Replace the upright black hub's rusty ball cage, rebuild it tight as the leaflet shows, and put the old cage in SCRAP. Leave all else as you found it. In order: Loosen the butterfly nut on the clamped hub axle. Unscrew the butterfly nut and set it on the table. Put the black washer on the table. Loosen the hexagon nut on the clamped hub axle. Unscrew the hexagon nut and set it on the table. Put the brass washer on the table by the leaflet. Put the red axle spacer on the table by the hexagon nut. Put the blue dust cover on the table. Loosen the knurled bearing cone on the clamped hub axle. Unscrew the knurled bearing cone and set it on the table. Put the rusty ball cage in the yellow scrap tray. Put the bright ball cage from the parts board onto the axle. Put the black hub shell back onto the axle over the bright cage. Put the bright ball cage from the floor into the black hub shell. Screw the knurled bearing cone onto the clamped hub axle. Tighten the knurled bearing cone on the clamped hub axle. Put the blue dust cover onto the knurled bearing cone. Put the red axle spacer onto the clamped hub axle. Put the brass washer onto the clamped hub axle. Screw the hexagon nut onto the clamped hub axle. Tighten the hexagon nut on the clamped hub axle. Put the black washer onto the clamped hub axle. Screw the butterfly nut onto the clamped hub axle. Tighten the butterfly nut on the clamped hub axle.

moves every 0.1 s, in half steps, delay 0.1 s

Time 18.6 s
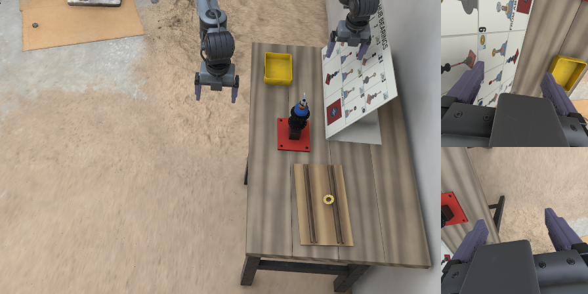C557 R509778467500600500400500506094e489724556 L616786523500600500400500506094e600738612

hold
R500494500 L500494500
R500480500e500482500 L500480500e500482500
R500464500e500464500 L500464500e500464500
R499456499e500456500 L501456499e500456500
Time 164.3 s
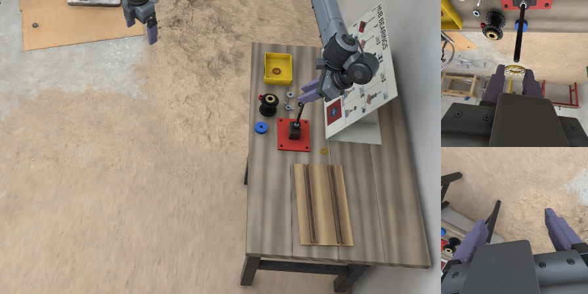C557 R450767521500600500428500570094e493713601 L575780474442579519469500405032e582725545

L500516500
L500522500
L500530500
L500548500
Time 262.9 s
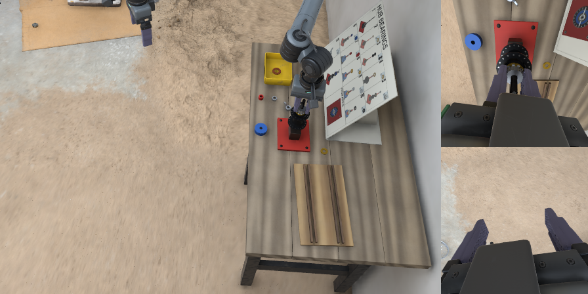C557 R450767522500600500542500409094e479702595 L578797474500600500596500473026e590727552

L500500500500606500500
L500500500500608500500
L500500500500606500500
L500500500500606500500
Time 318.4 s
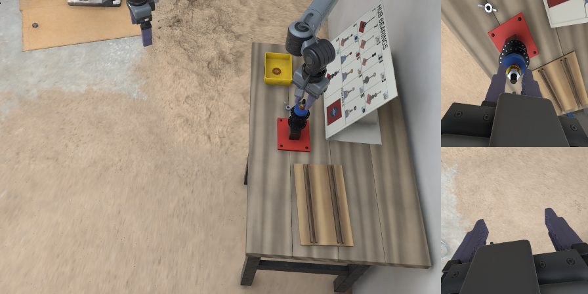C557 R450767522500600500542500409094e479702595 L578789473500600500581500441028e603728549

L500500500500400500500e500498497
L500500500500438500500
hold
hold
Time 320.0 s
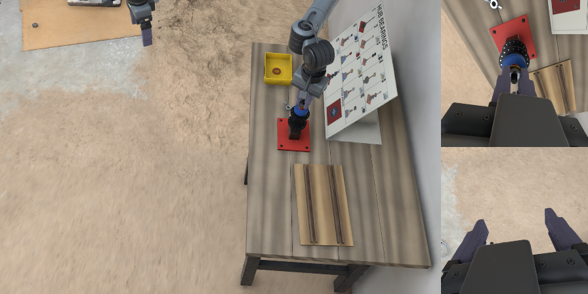C557 R450767522500600500542500409094e479702595 L578789474500600500577500437016e604729552

L500500500500608500500
L500500500501608501500
L500500500501606501500
L500500500500606500500
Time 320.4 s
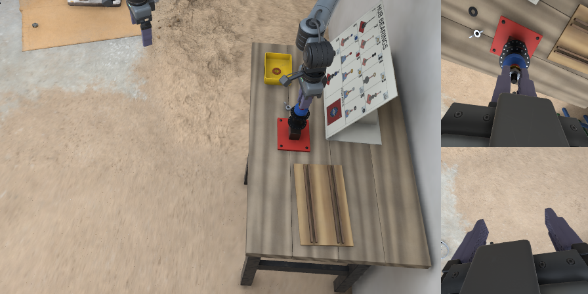C557 R450767522500600500542500409094e479702595 L577789474500600501507501400016e606729556

L500500500499608501500
L501500499500608500500
L501500499500606500500
L501500499500606500500
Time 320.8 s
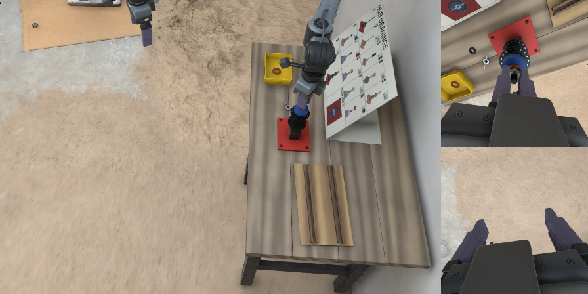C557 R450767522500600500542500409094e479702595 L578789474500600500432500427016e606729559

L500500500500606500500
L500500500500606500500
L500500500500606500500
L500500500500606500500
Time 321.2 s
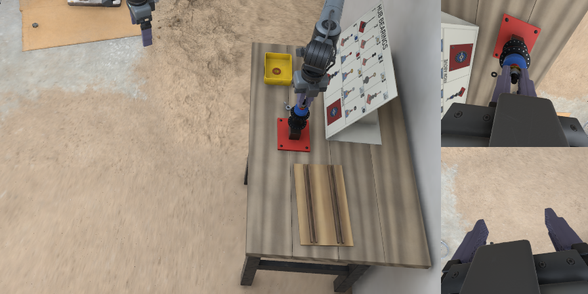C557 R450767522500600500542500409094e479702595 L578789474500600500400500499016e605729560

L500500500501608501500
L500500500501608501500
L500500500500608500500
L500500500500606500500
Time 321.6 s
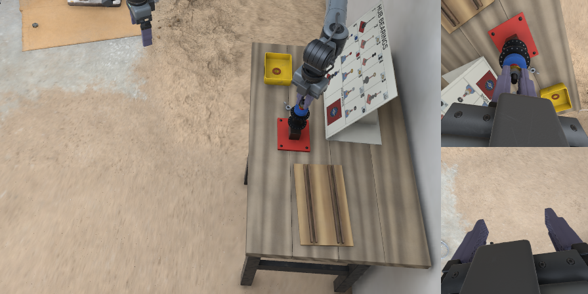C557 R450767522500600500542500409094e479702595 L578789474500600500431500572016e603729559

L500500500500606500500e492498477
L500500500500608500500
L500500500500608500500
L500500500500606500500
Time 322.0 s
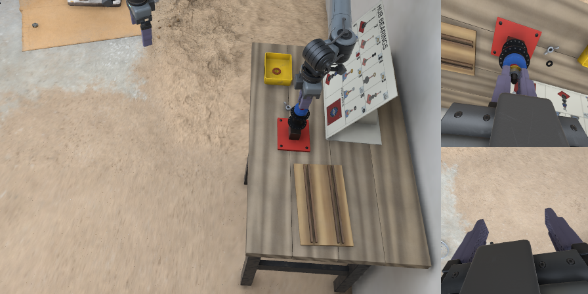C557 R450767521500600500542500409094e479702595 L578789474500600500505500600016e602729554

L500500500500606500500
L500500500500606500500e496498484
L500500500500608500500e499500496
L500500500501608501500e500500500
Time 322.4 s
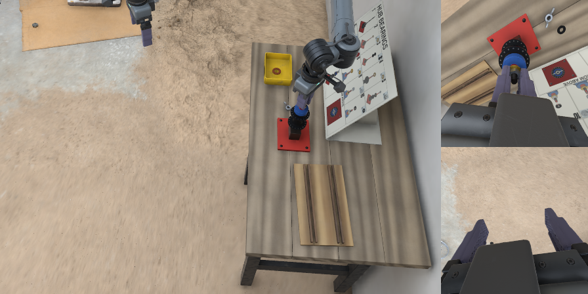C557 R450767522500600500542500409094e479702595 L578789474500600500576500565016e601728550

L500500500501606501500e499500501
L500500500500606500500e500500503
L500500500500608500500e499502501
L500500500501608501500e499502501
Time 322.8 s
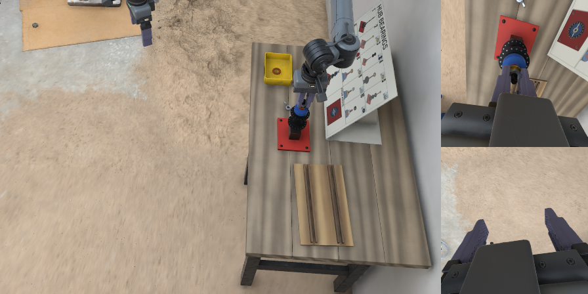C557 R450767522500600500542500409094e479702595 L578789473500600500600500490016e601728550

L500500500501608501500
L500500500500608500500e499498490
L500500500500600500500
L500500500500562500500e499500496
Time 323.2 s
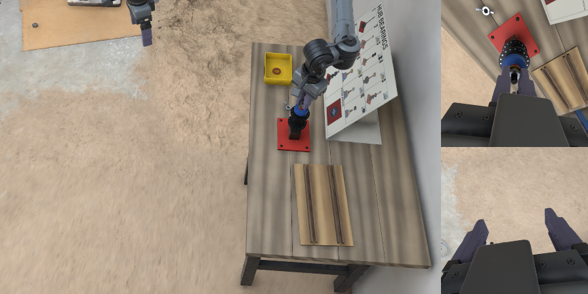C557 R450767522500600500542500409094e479702595 L578789474500600500561500421016e601728549

L500500500500522500500
hold
hold
L500500500500498500512
hold
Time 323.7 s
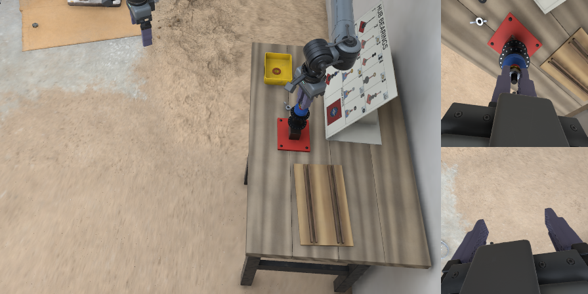C557 R450767522500600500542500409094e479702595 L578790474500600500546500411016e601728548

hold
hold
L500500500500494500500
L500500500500454500500
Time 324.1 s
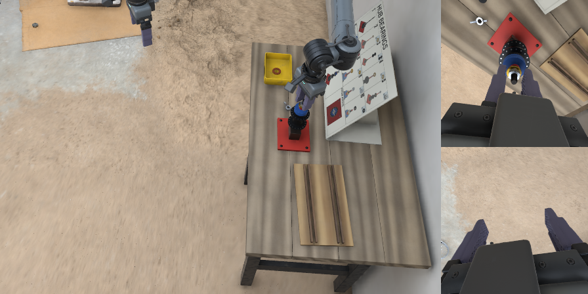C557 R450767522500600500542500409094e479702595 L578790474501600500547500412028e601728548

L500500500500412500500
L500500500500394500500
L501500501500390500500
L500500500500390500500
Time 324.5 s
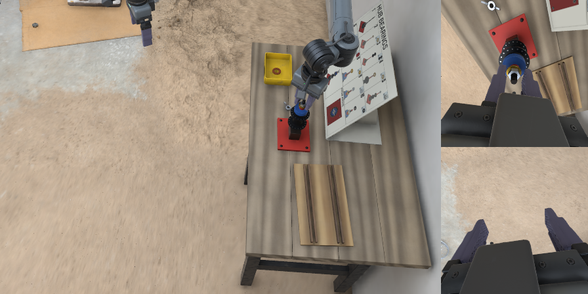C557 R450767522500600500542500409094e479702595 L578789473500600501591500458028e601729553

L500500500499390499500
L500500500499390499500
L500500500499390499500
L500500500500390500500
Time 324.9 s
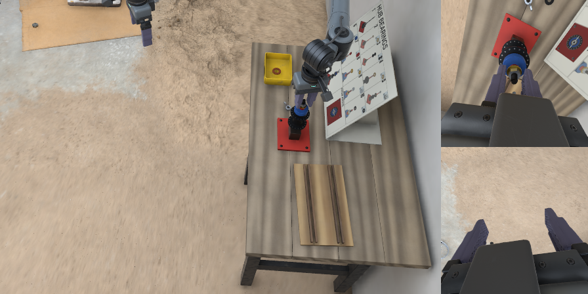C557 R450767522500600500542500409094e479702595 L578790473500600501596500530028e602729556

L500500500500390500500
L499500501499390499500
L500500500499390499500
L501500499500390500500
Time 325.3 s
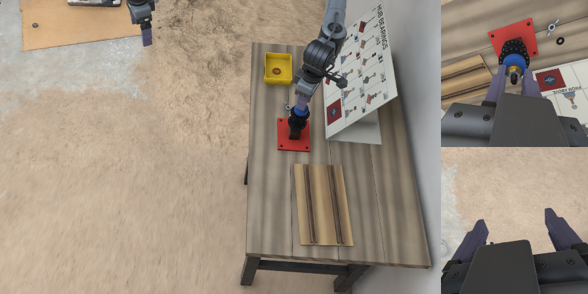C557 R450767522500600500542500409094e479702595 L577790474500600500542500591028e604729559

L500500500500390500500
L500500500500390500500
L501500499500392500500
L500500500501390499500
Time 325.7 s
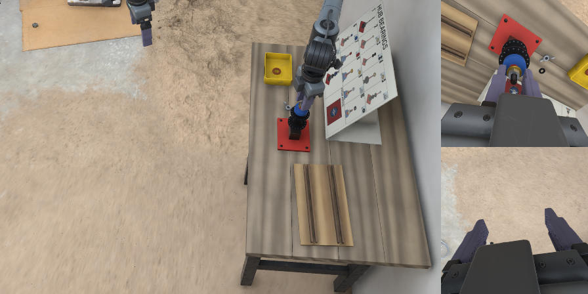C557 R450767522500600500542500409094e479702595 L578790474500600500461500592028e605729560

L500500500501390499500
L500500500500392500500
L500500500500390500500
L500500500501390499500
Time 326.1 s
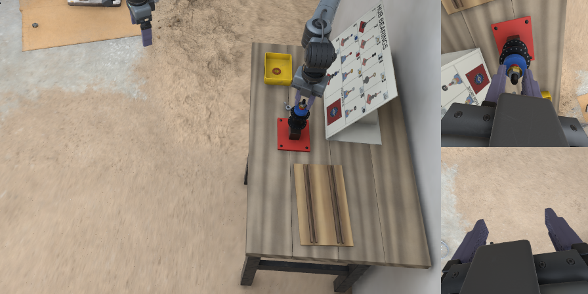C557 R450767522500600500542500409094e479702595 L578790474500600500405499533028e605729558

L500500500500390497500e497498473
L500500500499390499500
L500500500500390500500
L500500500500390500500
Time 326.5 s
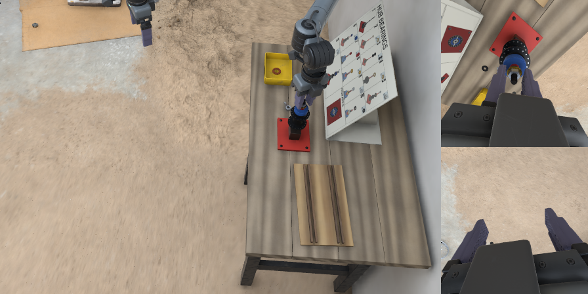C557 R450767521500600500542500409094e479702595 L578790474500600500413500451028e604728554

L500498497500390500500
L500500500501392499500e499500484
L500500500501392499500e506502495
L503502503500390500500e503500500
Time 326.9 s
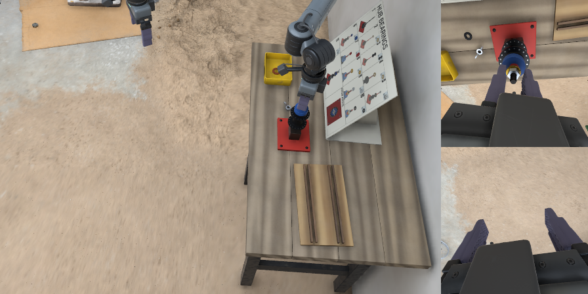C557 R450767522500600500542500409094e479702595 L577789473500600500487500401028e603728549

L500500500500396500500e501500501
L499500499500436500500
L500500500500478500500
hold
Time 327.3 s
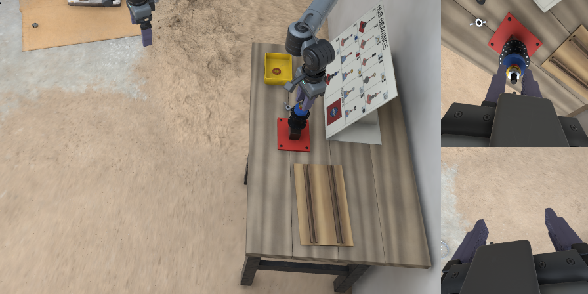C557 R450767522500600500542500409094e479702595 L578789473500600500544500410028e603728549

L500500500500500500472
hold
hold
hold
hold
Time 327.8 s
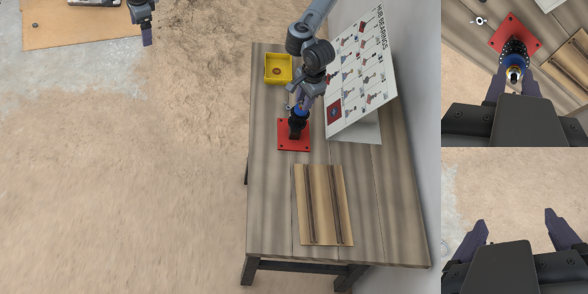C557 R450767522500600500542500409094e479702595 L578790473500600500546500411022e602728549

hold
L500500500500508500500
L500500500500544500500
L500500500500584500500
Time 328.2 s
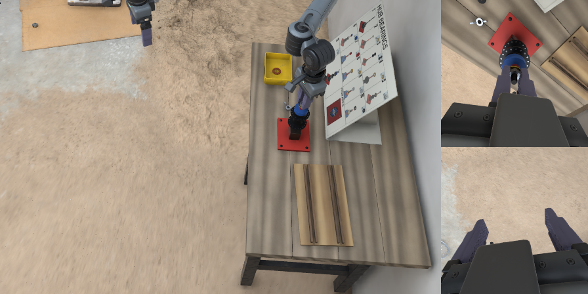C557 R450767522500600500542500409094e479702595 L578790474500600500540500408016e602728550

L500500500500602500500
L500500500500606500500
L500500500500606500500
L500500500500606500500
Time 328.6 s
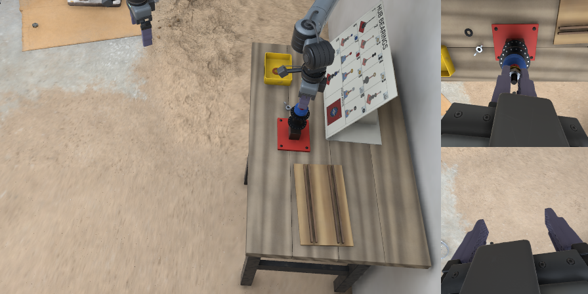C557 R450767522500600500542500409094e479702595 L578790474500600500466500406016e604729554

L500500500500604500500
L500500500500604500500
L500500500500604500500
L500500500501604501500
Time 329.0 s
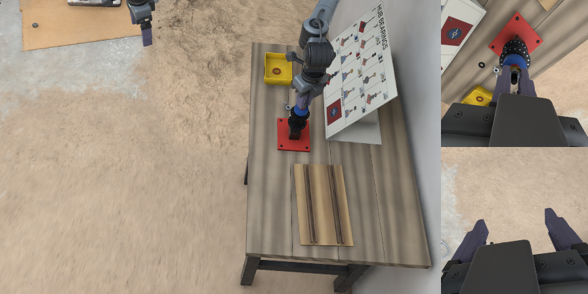C557 R450767522500600500542500409094e479702595 L578790474500600500409500459016e606729557

L500500500501606501500
L500500500500606500500
L500500500499604501500
L500500500499604501500
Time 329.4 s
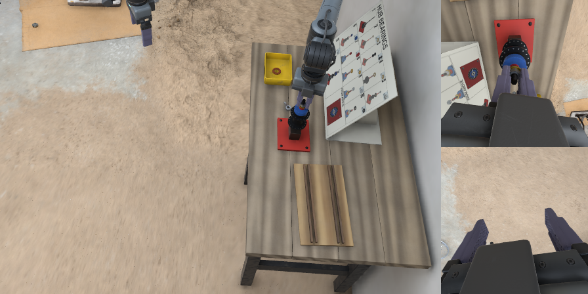C557 R450767522500600500542500409094e479702595 L578790474500600500407500537016e605729559

L500500500500604500500
L500500500500604500500
L500500500500604500500
L500500500500606500500
